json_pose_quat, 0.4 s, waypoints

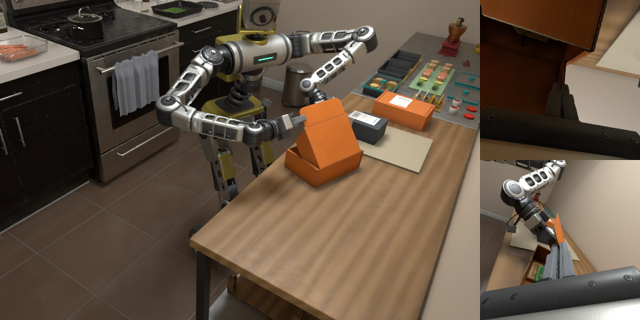R 440 -104 1058, 0 100 0, 73 0 68, 2. L 457 105 981, 92 3 -39, -5 100 -5, 2. Base. Camera 1255 -1028 1684, -64 53 -56, 60 80 7
{"right": {"position": [0.440, -0.104, 1.058], "rotation": [0.282, -0.283, -0.648, -0.649], "gripper": 0.002}, "left": {"position": [0.457, 0.105, 0.981], "rotation": [0.554, -0.035, 0.832, -0.005], "gripper": 0.002}, "base": [0.000, 0.000, 0.000]}

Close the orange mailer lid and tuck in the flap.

{"right": {"position": [0.440, -0.104, 1.056], "rotation": [0.282, -0.283, -0.649, -0.647], "gripper": 0.000}, "left": {"position": [0.458, 0.105, 0.981], "rotation": [0.552, -0.036, 0.833, -0.006], "gripper": 0.014}}
